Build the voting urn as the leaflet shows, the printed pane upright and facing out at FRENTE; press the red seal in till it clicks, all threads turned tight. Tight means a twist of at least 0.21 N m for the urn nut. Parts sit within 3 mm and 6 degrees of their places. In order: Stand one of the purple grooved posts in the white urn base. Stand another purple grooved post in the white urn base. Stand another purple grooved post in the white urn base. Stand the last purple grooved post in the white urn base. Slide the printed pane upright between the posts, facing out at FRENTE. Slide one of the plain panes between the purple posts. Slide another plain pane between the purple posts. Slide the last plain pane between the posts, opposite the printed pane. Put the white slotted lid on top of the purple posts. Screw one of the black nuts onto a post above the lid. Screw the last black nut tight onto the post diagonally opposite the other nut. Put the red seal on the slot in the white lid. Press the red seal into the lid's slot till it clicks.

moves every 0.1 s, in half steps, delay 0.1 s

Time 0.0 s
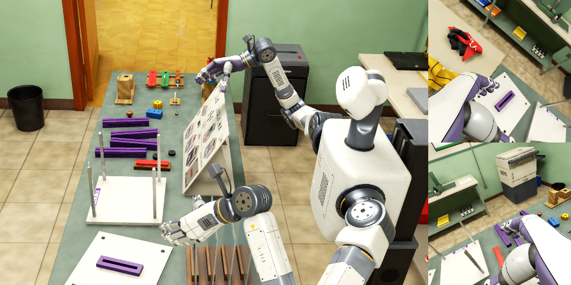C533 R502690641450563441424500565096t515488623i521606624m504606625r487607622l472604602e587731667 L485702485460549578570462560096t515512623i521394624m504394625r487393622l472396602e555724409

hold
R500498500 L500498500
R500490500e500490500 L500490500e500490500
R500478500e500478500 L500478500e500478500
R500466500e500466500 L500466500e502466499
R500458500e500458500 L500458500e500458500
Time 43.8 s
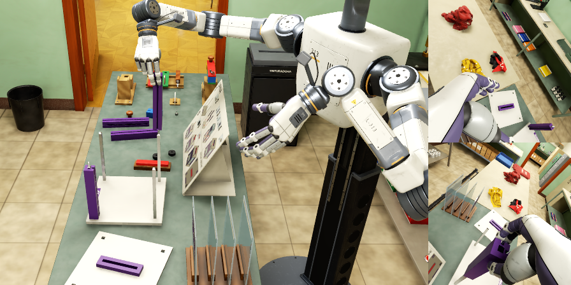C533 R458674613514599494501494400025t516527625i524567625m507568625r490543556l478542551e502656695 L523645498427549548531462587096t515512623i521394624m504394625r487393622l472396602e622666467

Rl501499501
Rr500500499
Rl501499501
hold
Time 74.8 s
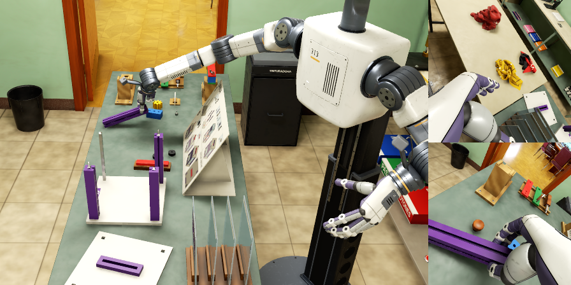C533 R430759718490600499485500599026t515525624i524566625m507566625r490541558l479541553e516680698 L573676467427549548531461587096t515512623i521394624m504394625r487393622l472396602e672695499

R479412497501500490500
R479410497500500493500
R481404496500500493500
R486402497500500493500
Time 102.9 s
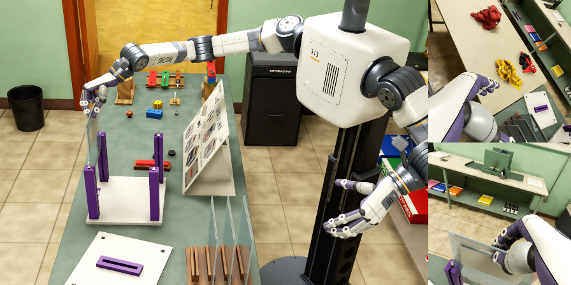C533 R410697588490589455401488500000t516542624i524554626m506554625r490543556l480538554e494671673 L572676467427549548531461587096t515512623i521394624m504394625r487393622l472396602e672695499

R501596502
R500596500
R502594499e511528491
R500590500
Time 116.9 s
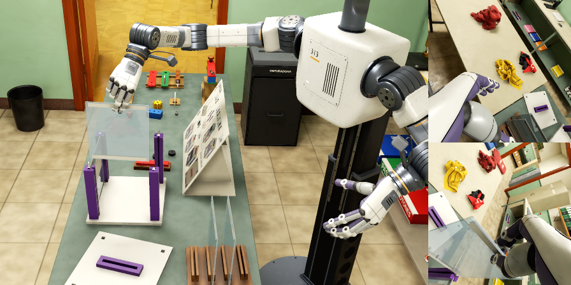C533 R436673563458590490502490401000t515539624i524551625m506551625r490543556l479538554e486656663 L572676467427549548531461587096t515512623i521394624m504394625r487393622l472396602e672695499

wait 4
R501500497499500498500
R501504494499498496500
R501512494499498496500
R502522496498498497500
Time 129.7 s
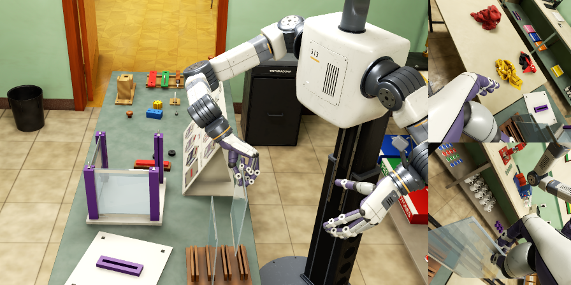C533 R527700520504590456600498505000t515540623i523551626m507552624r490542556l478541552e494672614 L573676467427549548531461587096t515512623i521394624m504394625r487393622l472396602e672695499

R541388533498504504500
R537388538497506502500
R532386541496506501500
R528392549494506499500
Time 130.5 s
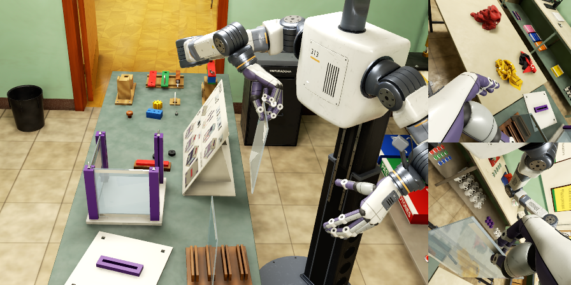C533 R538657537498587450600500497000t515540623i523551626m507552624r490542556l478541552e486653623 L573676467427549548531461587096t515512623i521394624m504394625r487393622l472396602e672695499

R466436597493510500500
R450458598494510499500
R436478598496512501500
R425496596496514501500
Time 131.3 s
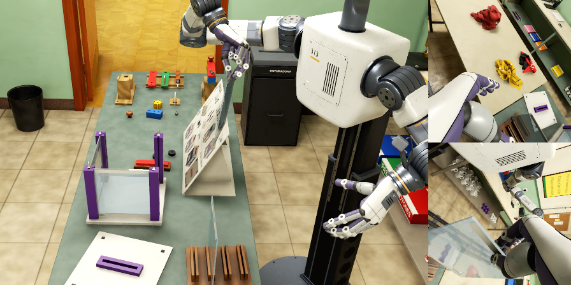C533 R514648573488583445598500479000t515540623i523551626m507552624r490542556l478542551e486652664 L572676467427549548531461587096t515512623i521394624m504394625r487393622l472396602e672695499

R411536572502522499500
R409538568503526501500
R408538564503528501500
R406540561503532501500e543490572
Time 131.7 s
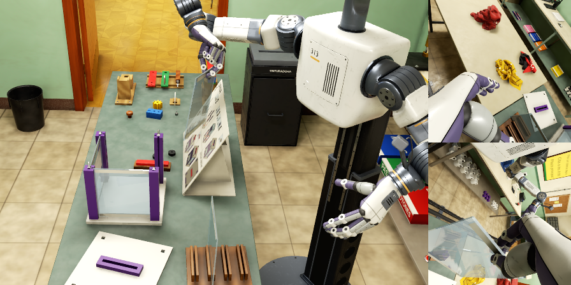C533 R496655587481583448593499464000t515540623i523551626m507552624r490543555l478541551e494654683 L572676467427549548531461587096t515512623i521394624m504394625r487393622l472396602e673695499

R405540559504534499500e541484564
R401540557506538498500
R400536552505542497500
R398536549507548496500
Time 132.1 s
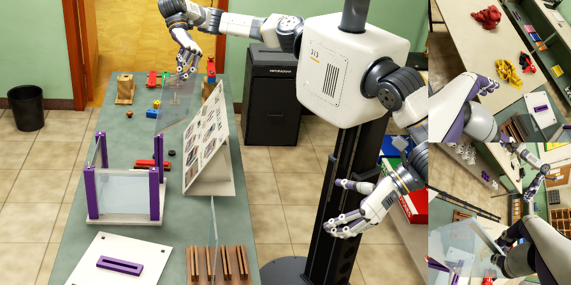C533 R477663598471585456583500444000t515540623i523551626m507552624r490543555l478541551e502652695 L573676467427549548531461587096t515512623i521394624m504394625r487393622l472396602e672695499

R399532546507554496500
R400526541506558494500
R404518536503560493500
R411512528500560493500
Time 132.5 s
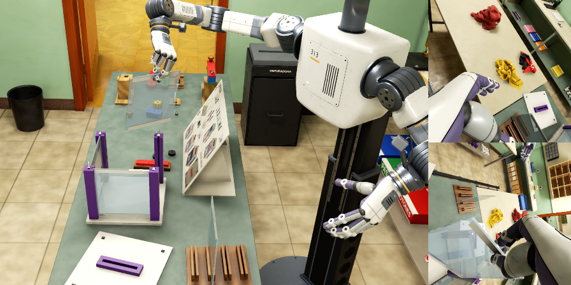C533 R457669607461588472557499418000t515540623i523551626m507552624r490543555l478541551e505651700 L572676467427549548531461587096t515512623i521394624m504394625r487393622l472396602e672695498

R418504521494562492500
R425498514490560492500
R435498510488556493500
R448504508492546496500
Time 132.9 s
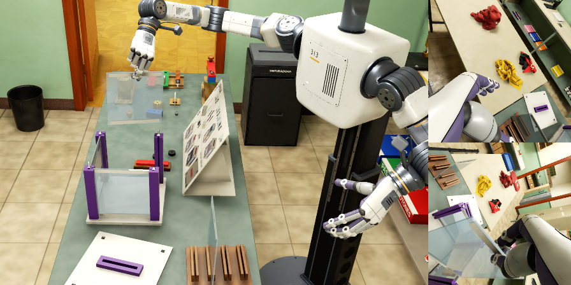C533 R442671612459590484525494403000t515540623i523551626m507552624r490543555l478541551e505651700 L572676467427549548531461587096t515512623i521394624m504394625r487393622l472396602e672695498

R467514505493530497500
R485518503497514499500
R496512501
hold
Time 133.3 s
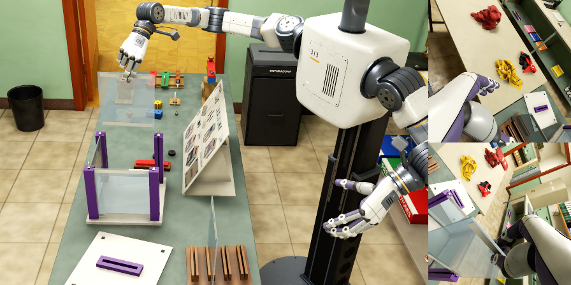C533 R434674613458590490502490401000t515540623i523551626m507552624r490543555l478541551e505652700 L572676467427549548531461587096t515512623i521394624m504394625r487393622l472396602e672695499

R502498499
hold
Rm498478485l502497504
hold
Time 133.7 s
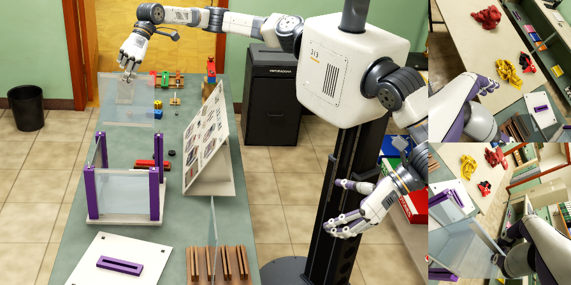C533 R434674613458590490502490401000t515540623i523551626m507552624r490543555l478541551e505652700 L572676467427549548531461587096t515512623i521394624m504394625r487393622l472396602e672695499

hold
hold
Ri492474484
R500498500500502500500
hold
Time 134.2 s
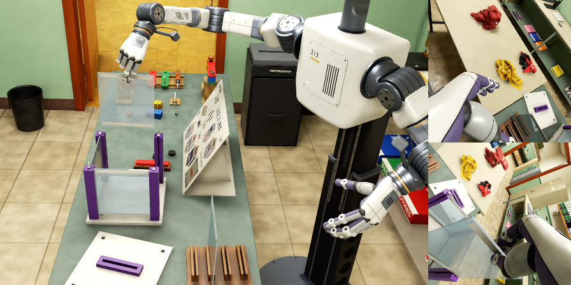C533 R434674613458590490502490401000t515540623i524551626m506552625r490543556l479538554e505652700 L572676467427549548531461587096t515512623i521394624m504394625r487393622l472396602e672695498

hold
hold
hold
R502500499497500499500
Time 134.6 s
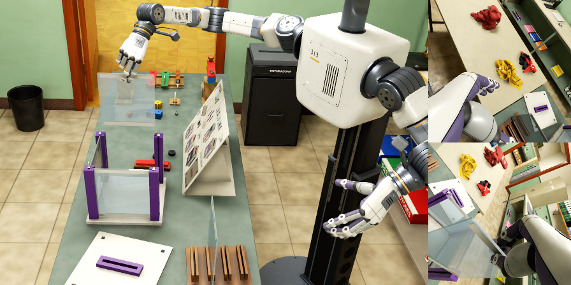C533 R434674613458590490501490401000t515539623i524551625m506552625r490543556l479538554e505652700 L572676467427549548531461587096t515512623i521394624m504394625r487393622l472396602e672695498

R503504498494500499500
R505514497493500497500
R503522498
R502528499
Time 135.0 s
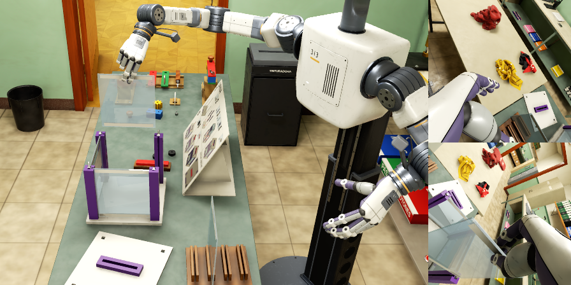C533 R435675613459590488501487401000t515539623i524551625m506552625r490543556l479538554e506652700 L572676467427549548531461587096t515512623i521394624m504394625r487393622l472396602e672695498

R502526499
R502518499
hold
hold
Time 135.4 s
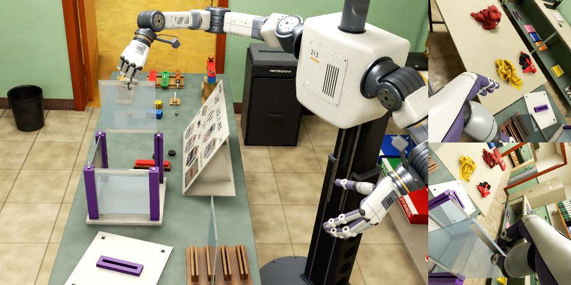C533 R435679613459590487501486401000t515539623i524551625m506552625r490543556l479538554e506653701 L572676467427549548531461587096t515512623i521394624m504394625r487393622l472396602e672695498

R500502500498502501500
R500506500
R500510500
R500510500
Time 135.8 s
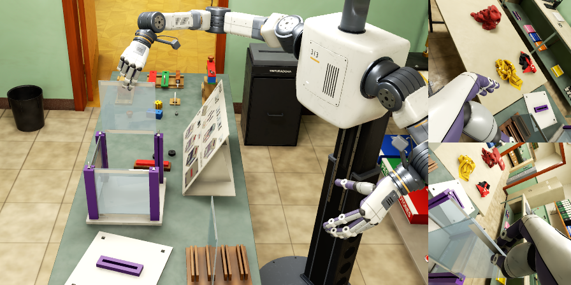C533 R435680612459590487500486401000t515539623i524551625m506552625r490543556l479538554e507653701 L572676467427549548531461587096t515512623i521394624m504394625r487393622l472396602e672695498

R500510500
R501512502
R501514502
R500516500
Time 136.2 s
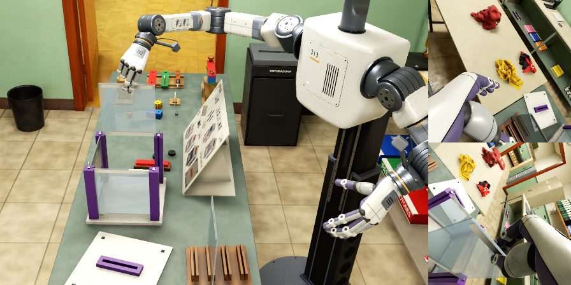C533 R435682612459590487500486401000t515539623i524551625m506552625r490543556l479538554e507653702 L572676467427549548531461587096t515512623i521394624m504394625r487393622l472396602e672695499

R502510499
hold
hold
R500500500
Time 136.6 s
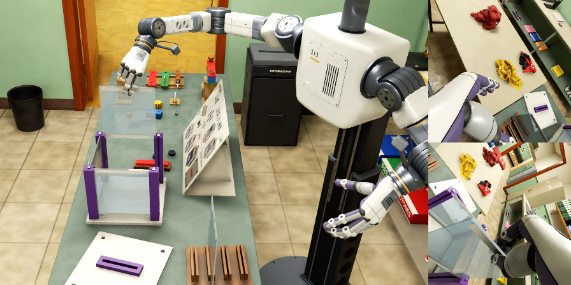C533 R435685612459590487500486401000t515539623i524551625m506552625r490543556l479538554e507654702 L572676467427549548531461587096t515512623i521394624m504394625r487393622l472396602e672695499

hold
R500508500
R500522500e501494502
R500544500e505502504
R501564502e503508501
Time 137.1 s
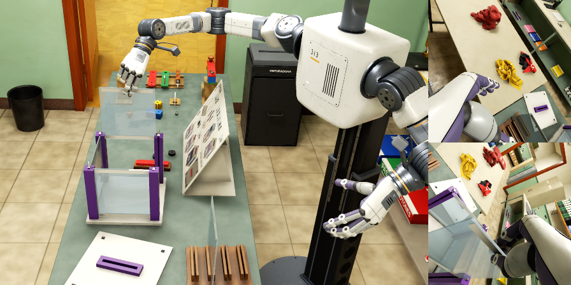C533 R435687612459590487500486401000t515539623i524551625m506552625r490543556l479538554e507654702 L572676467427549548531461587096t515512623i521394624m504394625r487393622l472396602e672695499

R501580502499500498500e506520501
R500590500e504520499
R500596500
R502598499
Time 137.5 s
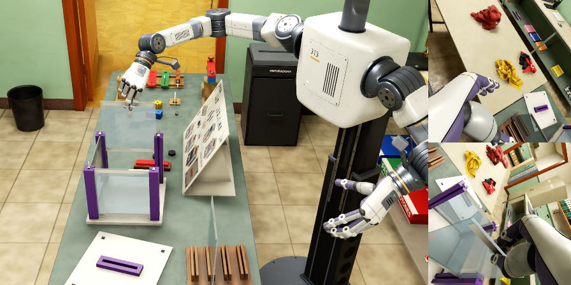C533 R435701613459590486500485401000t515539623i524551625m506552625r490543556l479538554e508656702 L573676467427549548531461587096t515512623i521394624m504394625r487393622l472396602e672695499

R502594499
R500592500
R500582500
R500562500
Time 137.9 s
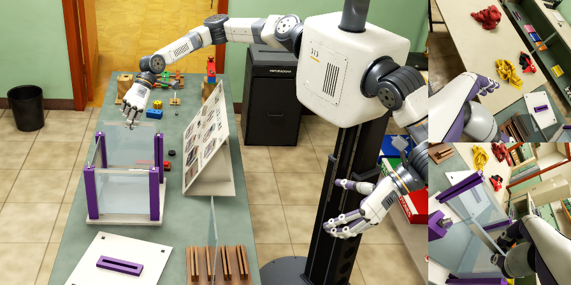C533 R435718612459590486500485401000t515539623i524551625m506552625r490543556l479538554e508662700 L572676467427549548531461587096t515512623i521394624m504394625r487393622l472396602e672695499

R502544499
R501532502
R503520501
hold
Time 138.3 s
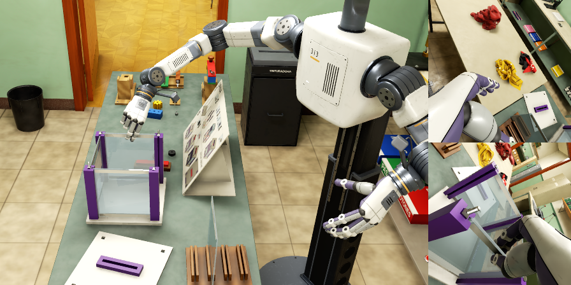C533 R435730612459590486500485401000t515539623i524551625m506552625r490543556l479538554e508667698 L572676467427549548531461587096t515512623i521394624m504394625r487393622l472396602e672695499

hold
R500502500
hold
R500504500t505536479i493480489m499483489
Rt501513495i498493497m500494497
Rt500499500i500501500m500501500l500500501
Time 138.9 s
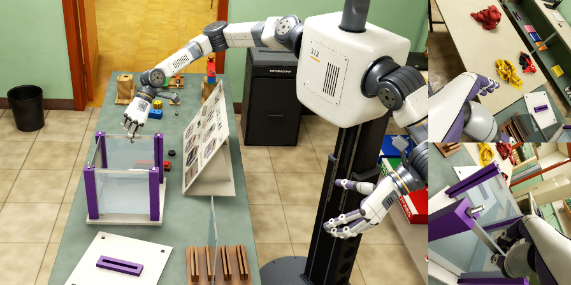C533 R435731613459590486500485401000t515539623i524551625m506552625r490543556l479538554e508668698 L573676467427549548531461587096t515512623i521394624m504394625r487393622l472396602e672695499

R500504500500500500500t500497500i500503500m500503500l500500501
Rt500496500i500505500m500505500l501500500
Rt500489500i501516500m500512500r500499504l500500502
Ri499514499r500499503
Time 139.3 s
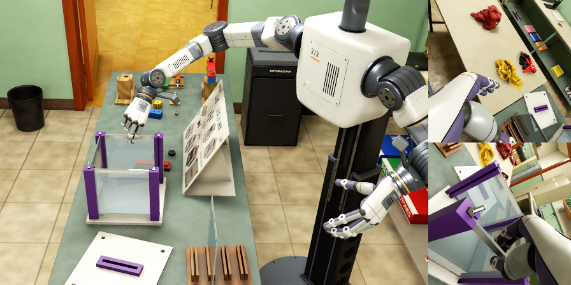C533 R435731613459590486500485401004t514536624i525554625m506556625r490543556l479538555e508668698 L573676467427549548531461587096t515512623i521394624m504394625r487393622l472396602e672695499

Rt500494501i499509500m500507501r500498507l500500502
Ri499501500m500502500r500499504l501500502
Rt501501500
Rr500500502
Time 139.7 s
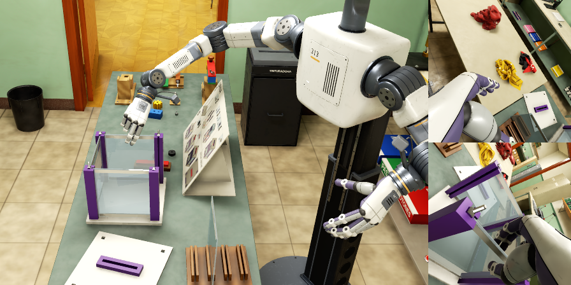C533 R435732613459590486500485401023t515527624i524566625m506566625r490541562l479538558e508668698 L573676467427549548531461587096t515512623i521394624m504394625r487393622l472396602e672695499

Rt500501500r500500502l500501501
Rr500500502
Rr500500502l500501501
Rr500500502
hold
R498492501
R498478501
R500460500
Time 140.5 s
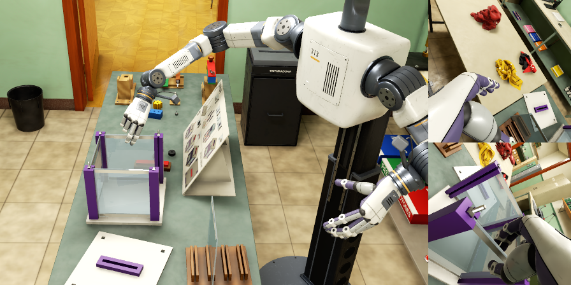C533 R435731613459590486500485401022t515528624i524565625m506566625r490541566l479539559e508668698 L573676467427549548531461587096t515512623i521394624m504394625r487393622l472396602e672695499

R502444499
R502440499
R500450500
R500468500
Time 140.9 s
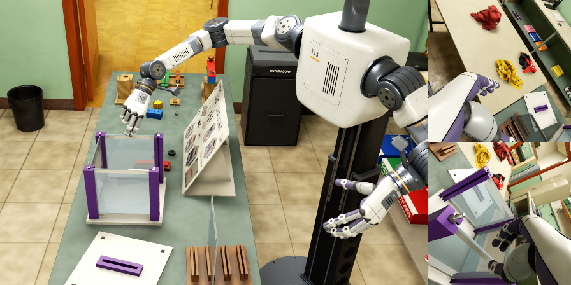C533 R435722613459590486500485401022t515528624i524565625m506566625r490541566l479539559e508664700 L573676467427549548531461587096t515512623i521394624m504394625r487393622l472396602e672695499

hold
hold
hold
hold
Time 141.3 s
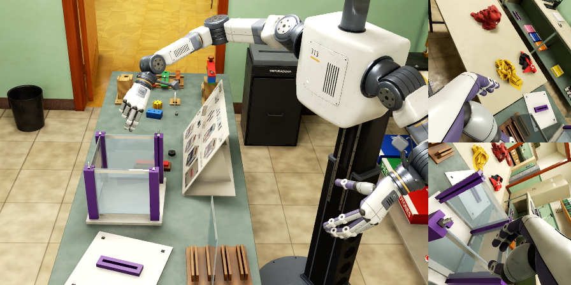C533 R435718613459590486500485401022t515528624i524565625m506566625r490541566l479539559e508662700 L573676467427549548531461587096t515512623i521394624m504394625r487393622l472396602e672695499

R502500499
R504496495499498498500
R511490491
R514484486496496498500
R521478481495496496500e505504504
R527474479492494496500e507512503
